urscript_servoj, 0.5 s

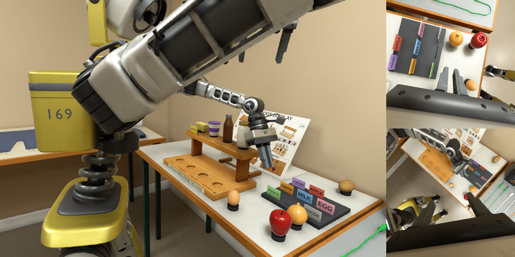R joints 127 41 -84 105 -52 80 -2, 363 -51 498, 13 48 -87, 97 -26 0, 76. L joints 86 40 -99 92 -84 54 -21, 505 102 157, 14 -41 -90, -94 -34 1, 12. Torso joints 450. Base. Camera 88 -593 462, 21 95 -24, 98 -21 3
servoj([2.2121, 0.7070, -1.4608, 1.8269, -0.9108, 1.3974, -0.0388]) # right
rq_move(78) # right
servoj([1.5005, 0.7043, -1.7283, 1.6139, -1.4646, 0.9490, -0.3692]) # left
rq_move(227) # left
set_torso([0.450])
set_base([0.000, 0.000, 0.0000])

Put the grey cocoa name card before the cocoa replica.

servoj([1.3396, 0.3195, -1.6585, 1.0114, -1.3799, 0.9030, -0.6390]) # left
